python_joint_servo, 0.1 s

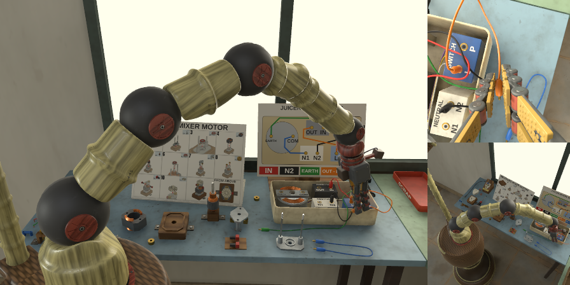R joints 21 47 17 64 -9 36 -156, 786 -316 108, 23 -19 -96, -62 -79 1, 10. Torso joints 257. Base. Camera -227 -553 792, 70 57 -44, 63 -78 -2
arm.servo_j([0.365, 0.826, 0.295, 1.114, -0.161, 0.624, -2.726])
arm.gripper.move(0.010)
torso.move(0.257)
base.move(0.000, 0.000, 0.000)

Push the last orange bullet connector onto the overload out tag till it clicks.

arm.servo_j([0.294, 0.686, 0.371, 1.210, -0.426, 0.471, -2.404])
arm.gripper.move(0.000)
